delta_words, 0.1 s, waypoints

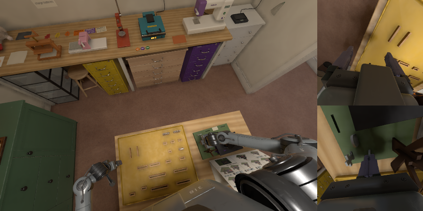R 351 986 66, 0 100 0, 27 0 -96, 5. L -308 893 -99, 0 100 0, 89 0 45, 93. Base. Head -23 69. Camera 1050, 0 93 36, 100 0 0

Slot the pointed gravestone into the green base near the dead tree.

R right 0 tipaway 0 open 13 L up 1 away 1 cw 1 B500501500 E502500
